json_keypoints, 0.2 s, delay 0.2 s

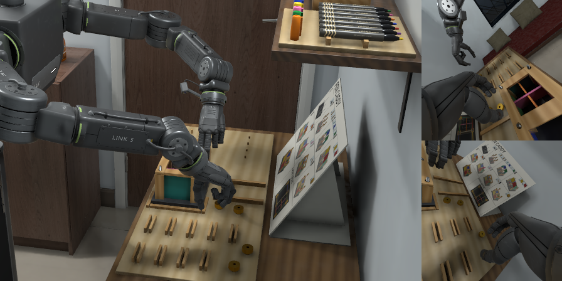R 596 -291 150, -1 1 -100, 85 53 0, 34, tips 12 16 104, 20 63 105, 5 63 105, -8 33 55, -18 33 50. L 545 -43 145, -1 -1 -100, -9 100 -1, 34, tips 12 -16 104, 19 -63 105, 5 -63 105, -8 -34 56, -18 -33 49. Base. Camera 726 -1442 868, -11 89 -44, 99 14 4
{"right": {"points": [597.1, -291.7, 270.2, 573.0, -305.0, 150.3, 618.9, -276.6, 150.0], "thumb": [12.5, 16.2, 104.0], "index": [19.6, 62.7, 105.2], "middle": [5.4, 62.9, 105.0], "ring": [-8.3, 33.3, 55.3], "little": [-18.1, 32.7, 50.0]}, "left": {"points": [545.8, -42.4, 264.6, 542.2, -16.2, 144.4, 546.9, -70.2, 144.7], "thumb": [12.2, -15.9, 104.1], "index": [19.5, -62.5, 105.1], "middle": [5.3, -62.8, 105.2], "ring": [-8.5, -33.5, 55.6], "little": [-17.7, -33.0, 48.7]}, "base": [0.0, 0.0, 0.000]}

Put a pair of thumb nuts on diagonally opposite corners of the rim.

{"right": {"points": [656.5, -327.9, 196.9, 630.5, -336.9, 77.1, 681.4, -318.5, 76.8], "thumb": [12.6, 16.0, 104.0], "index": [19.5, 62.7, 105.2], "middle": [5.4, 63.5, 104.9], "ring": [-8.4, 33.3, 55.1], "little": [-18.0, 32.7, 50.0]}, "left": {"points": [593.5, -85.0, 195.3, 588.9, -58.1, 75.4, 597.9, -111.3, 75.2], "thumb": [12.3, -15.7, 104.2], "index": [19.5, -62.6, 105.1], "middle": [5.2, -62.9, 105.2], "ring": [-8.5, -33.6, 55.9], "little": [-17.9, -32.9, 50.4]}}
